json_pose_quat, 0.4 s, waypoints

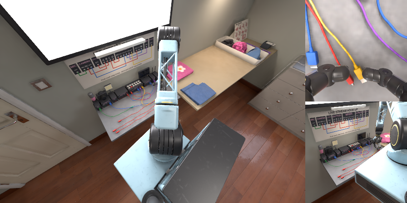R 509 -519 34, 1 1 -100, 89 -45 0, 20, tips 0 -23 158, 30 123 158, 0 20 159, -30 124 157. Base. Camera -9 150 994, 41 -42 -81, -72 -69 0
{"arm": {"position": [0.509, -0.519, 0.034], "rotation": [0.002, -0.850, -0.526, -0.004], "gripper": 0.020, "thumb": [0.000, -0.023, 0.158], "index": [0.030, 0.123, 0.158], "middle": [0.000, 0.020, 0.159], "ring": [-0.030, 0.124, 0.157]}, "base": [0.000, 0.000, 0.000]}

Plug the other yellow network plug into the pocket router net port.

{"arm": {"position": [0.508, -0.519, 0.017], "rotation": [0.000, -0.850, -0.526, -0.005], "gripper": 0.015, "thumb": [0.000, -0.022, 0.159], "index": [0.030, 0.124, 0.156], "middle": [0.000, 0.019, 0.160]}}
